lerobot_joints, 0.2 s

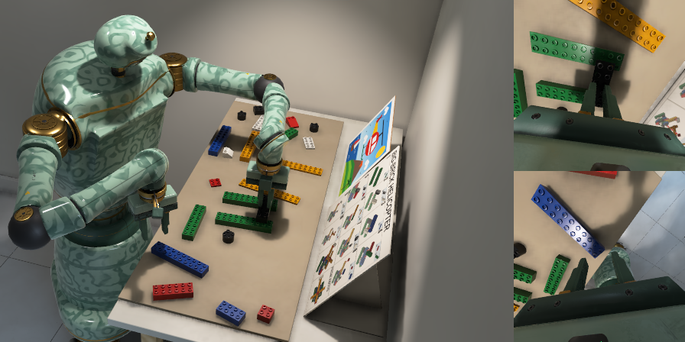R joints 100 50 -74 127 -133 126 58, 440 -195 83, 1 0 -100, -43 -90 -1, 43. L joints 109 23 -89 84 128 -113 33, 585 97 66, 0 1 -100, 91 41 0, 13. Torso joints 169. Base. Camera 1185 -954 1084, -41 68 -60, 82 56 7
{"right_j1.pos": 99.9, "right_j2.pos": 50.0, "right_j3.pos": -74.3, "right_j4.pos": 127.4, "right_j5.pos": -132.6, "right_j6.pos": 125.6, "right_j7.pos": 58.4, "right_grip.pos": 40, "left_j1.pos": 108.7, "left_j2.pos": 22.6, "left_j3.pos": -88.9, "left_j4.pos": 84.1, "left_j5.pos": 128.3, "left_j6.pos": -112.9, "left_j7.pos": 32.5, "left_grip.pos": 12, "t1.pos": 168.9, "forward.pos": 0.0, "left.pos": 0.0, "turn_left.pos": 0.0}

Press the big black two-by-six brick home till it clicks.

{"right_j1.pos": 100.1, "right_j2.pos": 49.9, "right_j3.pos": -74.4, "right_j4.pos": 127.0, "right_j5.pos": -132.5, "right_j6.pos": 125.8, "right_j7.pos": 58.1, "right_grip.pos": 40, "left_j1.pos": 107.0, "left_j2.pos": 22.9, "left_j3.pos": -88.9, "left_j4.pos": 84.2, "left_j5.pos": 126.7, "left_j6.pos": -111.6, "left_j7.pos": 31.7, "left_grip.pos": 12, "t1.pos": 167.4, "forward.pos": 0.0, "left.pos": 0.1, "turn_left.pos": 0.0}
